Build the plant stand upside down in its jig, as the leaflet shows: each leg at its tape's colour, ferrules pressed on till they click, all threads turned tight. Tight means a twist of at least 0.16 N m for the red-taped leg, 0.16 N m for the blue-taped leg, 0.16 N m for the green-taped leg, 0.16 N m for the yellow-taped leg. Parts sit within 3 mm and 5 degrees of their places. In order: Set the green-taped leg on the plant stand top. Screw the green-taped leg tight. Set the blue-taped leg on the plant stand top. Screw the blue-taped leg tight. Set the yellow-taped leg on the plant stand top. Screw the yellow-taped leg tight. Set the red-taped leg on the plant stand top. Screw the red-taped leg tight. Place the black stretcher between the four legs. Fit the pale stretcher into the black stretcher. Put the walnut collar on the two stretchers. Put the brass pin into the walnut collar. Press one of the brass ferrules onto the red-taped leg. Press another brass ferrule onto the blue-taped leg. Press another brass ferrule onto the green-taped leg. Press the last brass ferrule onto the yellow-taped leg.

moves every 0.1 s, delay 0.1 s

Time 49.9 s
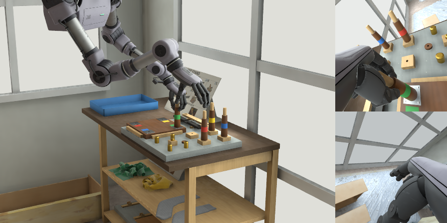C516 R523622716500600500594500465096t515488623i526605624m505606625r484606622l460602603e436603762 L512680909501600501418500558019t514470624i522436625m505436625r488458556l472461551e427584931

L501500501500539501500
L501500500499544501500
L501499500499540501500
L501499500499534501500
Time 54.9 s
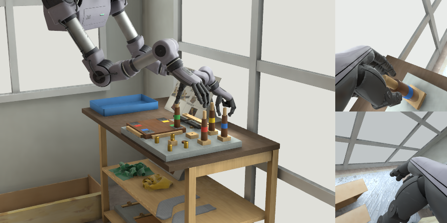C516 R523622716500600500594500465096t515488623i526605624m505606625r484606622l460602603e436604762 L571679874500600500400500501030t515476625i523430626m505431625r489460566l473462560e470605876

Lt500500499i500502500m500501500
L500501500t501492498i500504499m500502499r500500499l500500499
Lt501484495i499507497m500506497r500500497l500500497
Lt502479494i499510497m500508497
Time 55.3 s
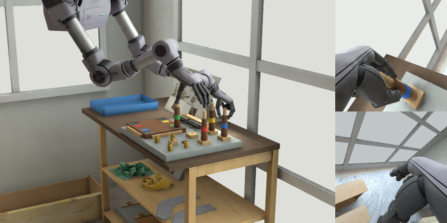C516 R523622716500600500594500465096t515488623i526605624m505606625r484606622l460602603e436604762 L571682874500600500400500501023t515473624i522435626m505435625r489460566l473462559e471605875

Lt502481494i499510497m500508497r500500497l500500498
Lt502481494i499511497m500509497r500500497l500500498
Ll500500498
Lr500500497l500500498
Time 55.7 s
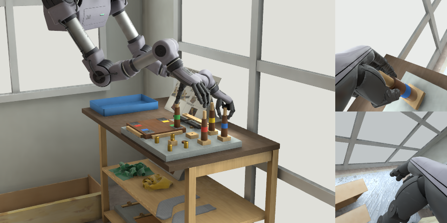C516 R523622716500600500594500465096t515488623i526605624m505606625r484606622l460602603e436604762 L571682874500600500400500501020t515471624i522435625m505436625r489460561l473462556e471605875

hold
L500498500500499500500r500499497l500499498
L500490500500494500500
L498482500500488500500
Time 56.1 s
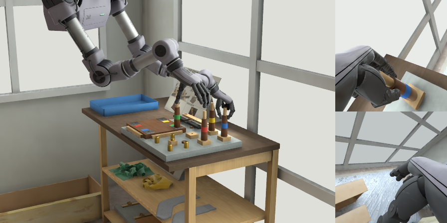C516 R523622716500600500594500465096t515488623i526605624m505606625r484606622l460602603e436604762 L571682874500600500400500501020t515471624i522435625m505436625r489460559l473462554e471605875

L484478502500481500500r500499499l500499498
L467480505500474500500
L452487507500469500500
L445492508500466500500
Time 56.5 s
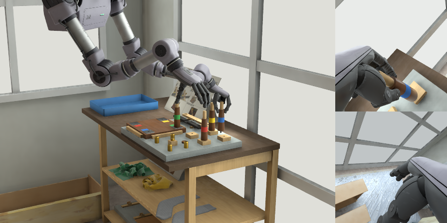C516 R523622716500600500594500465096t515488623i526605624m505606625r484606622l460602603e436604762 L567674875500600500402500480020t515471624i522435625m505436625r488458557l472461552e461609877

L442497508500466501500
L440499509500464501500
L441500509500465501500
L440499509500464501500
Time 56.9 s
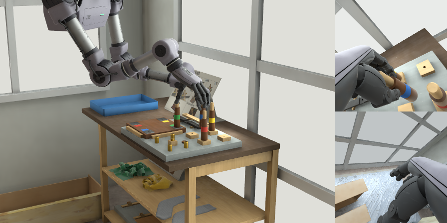C516 R523622716500600500594500465096t515488623i526605624m505606625r484606622l460602603e436604762 L541671879501600500427500432020t515471624i522435625m505436625r488458556l472460551e442613876

L440500509500465501500
L442500508501465501500
L441500508500465501500
L440499508500464501500
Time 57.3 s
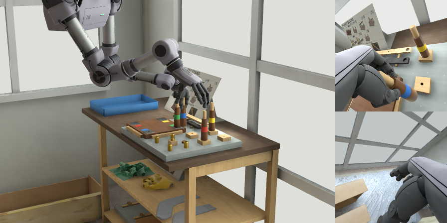C516 R523622716500600500594500465096t515488623i526605624m505606625r484606622l460602603e436604762 L516670882501600500470500405020t515471624i522435625m505436625r488458556l472460551e427614874

L440500509500465502500
L442501508500466502500
L446503508500468501500
L451506507500470501500
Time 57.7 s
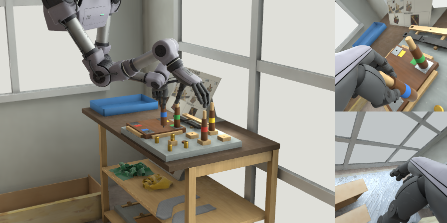C516 R523622716500600500594500465096t515488623i526605624m505606625r484606622l460602603e436604762 L494670885501600500515500401020t515471624i522435625m505436625r488458556l472460551e416612874

L466511505500477502500t503482494r500499499l500499500
L480513503500484502500
L491510501499491501500
L496504500
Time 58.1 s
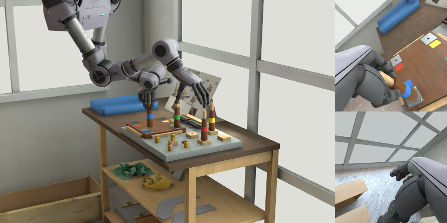C516 R523622716500600500594500465096t515488623i526605624m505606625r484606622l460602603e436604762 L476674888500600501553501415020t515471624i522435625m505436625r488457556l472460551e410611877

hold
hold
hold
L499502501
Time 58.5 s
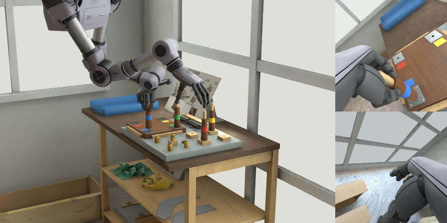C516 R523622716500600500594500465096t515488623i526605624m505606625r484606622l460602603e436604762 L475675888500600500555500417020t515471624i522435625m505436625r488457555l472459551e410611877

L498503501
L498504501
L499504500
L500504500
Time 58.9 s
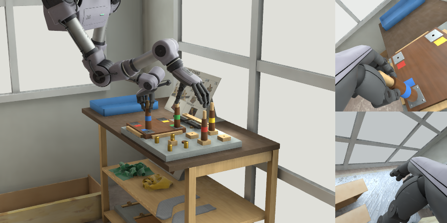C516 R523622716500600500594500465096t515488623i526605624m505606625r484606622l460602603e436604762 L474676888500600500555500417020t515471624i522435625m505436625r488457555l472459551e410610878

L500505500
L500506500
L500506500
L500505500
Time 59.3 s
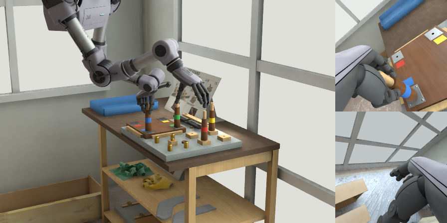C516 R523622716500600500594500465096t515488623i526605624m505606625r484606622l460602603e436604762 L474678888500600500555500417020t515471624i522435625m505436625r488457555l472459551e410611877

hold
L499500500
hold
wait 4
L499500500500504500500t502478494i499511497
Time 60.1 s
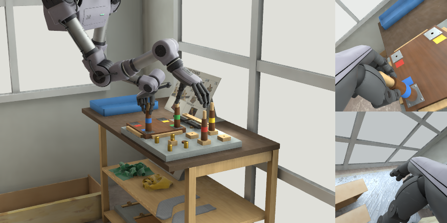C516 R523622716500600500594500465096t515488623i526605624m505606625r484606622l460602603e436604762 L474679888500600500555500417020t515472624i522436625m505437625r488457555l472459551e410611877

L499500500500509500500t503477492i499512496m500508496
L500500500500517500500
L501500499500526500500t502477492i499513496m500509496
L501500499500539500500
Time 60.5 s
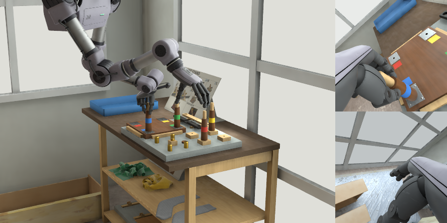C516 R523622716500600500594500465096t515488623i526605624m505606625r484606622l460602603e436604762 L474679888500600500544500410020t516471624i522435625m505437624r488457555l472459551e408610876

L500500500500550499500
L500500500500555499500
L500500500500557499500
L500500500500557499500
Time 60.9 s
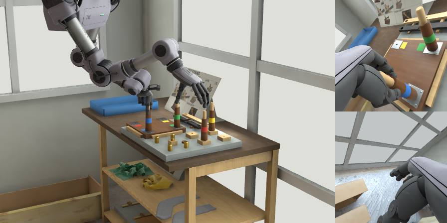C516 R523622716500600500594500465096t515488623i526605624m505606625r484606622l460602603e436603762 L474679888499600500480500402020t515471624i522435625m505437624r488457555l472459551e393604877

L500500500499557499500
L500500500499557500500
L500500500499556500500
L500500499499551499500
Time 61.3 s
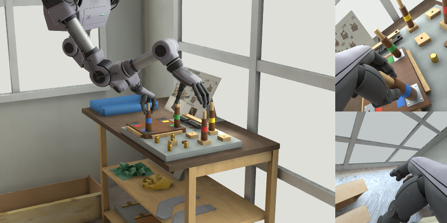C516 R523623716500600500594500465096t515488623i526605624m505606625r484606622l460602603e436603762 L474679888499600501414499449020t516471624i522435625m505437624r488457555l472459551e383593892

L500500500499549499500
L500500500499544500500
L500500500499540500500
L501500500499538500500
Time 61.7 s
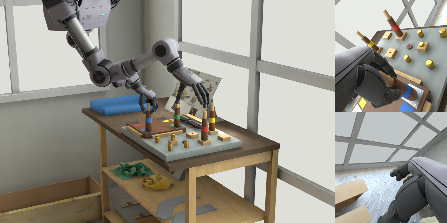C516 R523622716500600500594500465096t515488623i526605624m505606625r484606622l460602603e436604762 L474679888500600501401499516020t515471624i522435625m505437624r488457555l472459551e386586910

L501500500500538500500
L500500500500540501500
L500500500500542501500
L500501500500545501500
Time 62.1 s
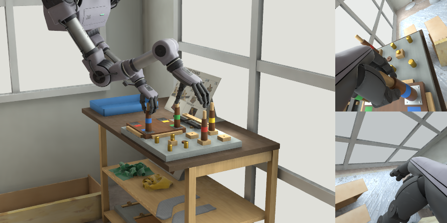C516 R523622716500600500594500465096t515488623i526605624m505606625r484606622l460602603e436603762 L474679888500600501425500566020t515471624i522435625m505437624r488457555l472459551e398579926

L500500499499548501500
L500500499499551501500
L500500499499554501500
L500500499500557501500
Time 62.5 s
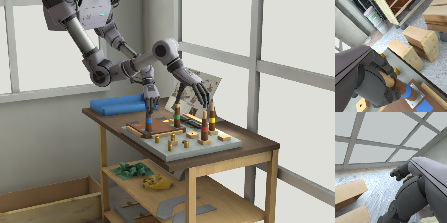C516 R523622717500600500594500465096t515488623i526605624m505606625r484606622l460602603e436604762 L475679888501600501484500599020t515471624i522435625m505437624r488457555l472459551e417577935

L500500499500556501500
L500500499500557501500
L501501500501557501500
L501501500502557501500t501478493m500508497
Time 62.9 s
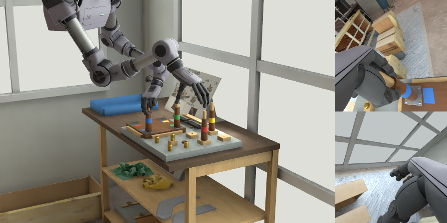C516 R523622717500600500594500465096t515488623i526605624m505606625r484606622l460602603e436604762 L475679888501600499561500579020t515471624i522436625m505437624r488457555l472459551e426590925

L500500499502557501500
L500500499502542501500
L500500499502519501500
hold
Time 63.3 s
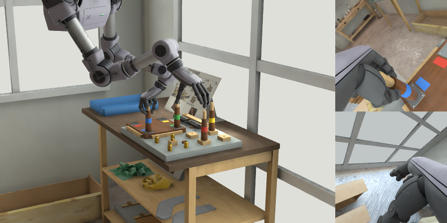C516 R523622716500600500594500465096t515488623i526605624m505606625r484606622l460602603e436604762 L475679888500600499598500520020t515471624i522436625m505437625r488457555l472459551e426605905

hold
L500500499501498500500t501484495i499509497m500506497
L500500500500495500500t500495499i500503499m500502499
L500501500500485500500t500501500i500499500m500499500
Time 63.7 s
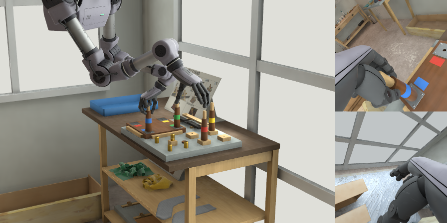C516 R523622716500600500594500465096t515488623i526605624m505606625r484606622l460602603e436604762 L475679888500600500599500512020t515471624i522435625m505437625r488457555l472459551e426606902

L500501500501473500500
L500500500500459500500t501501500i500499500m500499500
L500500500500448499500i500499500m500499500
L500499501500443500500t501502500i500497500m500497500
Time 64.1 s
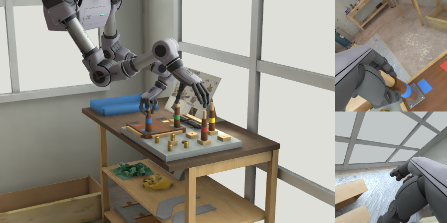C516 R523622716500600500594500465096t515488623i526605624m505606625r484606622l460602603e436604762 L475679888500600501588500547024t515474624i522434626m505436625r488457555l472459551e427600913

L499499500499444500500t500505500i501495500m500494500r500501503l500501503
L500499501499443499500t500505500r500501505l500501504
L500500501499442499500t500502500i500498500r500501505l500501504
L500500501499443499500r500501505l500501504
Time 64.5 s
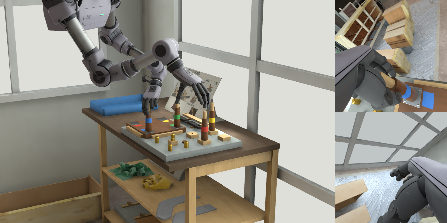C516 R523622716500600500594500465096t515488623i526605624m505606625r484606622l460602603e436604762 L475679888499600502525499597034t515478624i523429626m505430625r488458558l472460554e423583931

L499500500500445498500r500501505l500501504
L499500500500448498500r500501504l500501503
L499500499500453498500r500501503l500501502
L501500500500457498500
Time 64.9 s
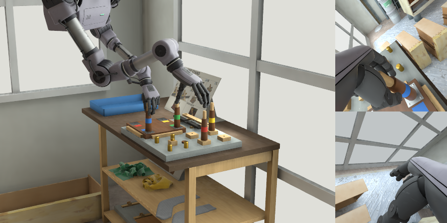C516 R523623716500600500594500465096t515488623i526605624m505606625r484606622l460602603e436604762 L474679888498600501447498585034t515478624i523428626m505429625r489459565l473462559e408577932

L500500499500460498500
L499500499501462499500
L499500499501462499500
L500500499501461499500
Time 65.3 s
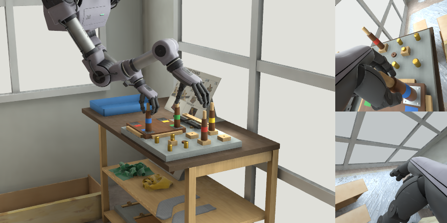C516 R523622716500600500594500465096t515488623i526605624m505606625r484606622l460602603e436604762 L474679888499600500409499541034t515478624i523428626m505429625r489460566l473462559e391583917

L500500499501460499500
L501500499501456499500
L501501499501450499500
L501500499501445499500
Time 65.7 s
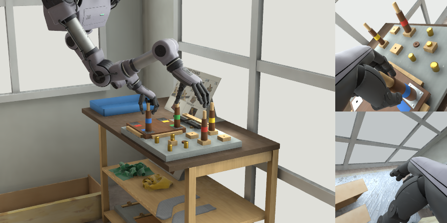C516 R523622716500600500594500465096t515488623i526605624m505606625r484606622l460602603e436604762 L474679888499600500400499492034t515478624i523428626m505429625r489460566l473462559e384589903

L501500500502444499500
L501499501502443500500
L500500499501442500500
L500500499501443501500
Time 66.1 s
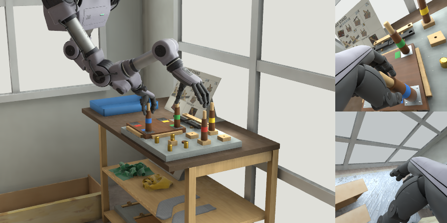C516 R523622716500600500594500465096t515488623i526605624m505606625r484606622l460602603e436604762 L475679888500600500444500417034t515478624i523428626m505429625r489460566l473462559e387599883

L500500499501442501500
L501499500501444501500
L501499500501444501500
L501499500501456502500
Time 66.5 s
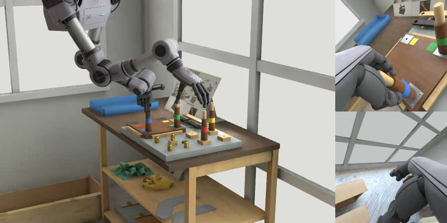C516 R523622716500600500594500465096t515488623i526605624m505606625r484606622l460602603e436604762 L474679888501600500514499401034t515478624i523428626m505429625r489460566l473462559e402608875

L500499500500478502500
hold
hold
hold
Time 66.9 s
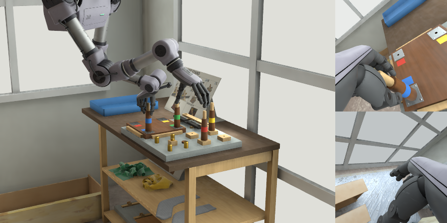C516 R523623716500600500594500465096t515488623i526605624m505606625r484606622l460602603e436604762 L474679888500600500560500420034t515478624i523428626m505429625r489460566l473462559e412611877

Lt500497500i500504500m500503501
Lt500493500i499506500m500506501
L500500500500501500500t500490500i499506500m500505500
Lt500496500i499506500m500506500
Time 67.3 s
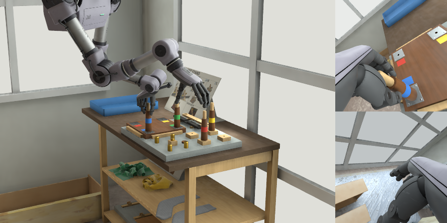C516 R523622716500600500594500465096t515488623i526605624m505606625r484606622l460602603e436604762 L474679888500600500560500420028t515475624i522432626m505432626r489460566l473462559e412611877

L500500500500501500500t500500499i500502499m500501499
L500500500500503500500t501491497i500506498m500505498r500500499l500500499
L500500500500512500500t502481494i499510497m500508496r500500497l500500497
L500500500500522500500t502476492i499513496m500511495
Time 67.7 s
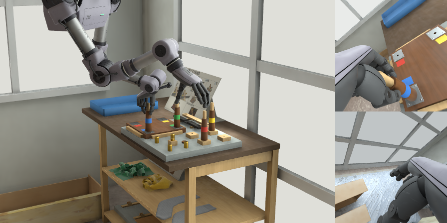C516 R523622716500600500594500465096t515488623i526605624m505606625r484606622l460602603e436604762 L474679888500600500558500419023t515473624i522434625m505435625r489460566l473462559e412611877

L500500500500535500500m500510496r500500497l500500498
L501500501500546500500m500510496r500500497l500500498
L500500501500551499500t502480494i499511497m500509497l500500498
L500500501500553499500t502478492i499512496m500510496r500500497l500500498
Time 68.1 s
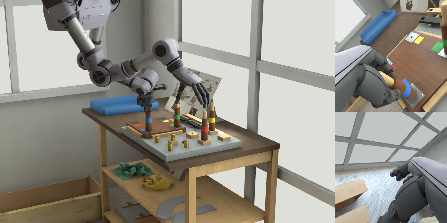C516 R523622716500600500594500465096t515488623i526605624m505606625r484606622l460602603e436603762 L475679888499600500514500401020t515471624i522435625m505436625r489460562l473462556e401608875

L500500500500554499500l500499498
L501500500500553499500t502477492r500499497l500499498
L501500500499553499500l500499498
L501499500499554500500
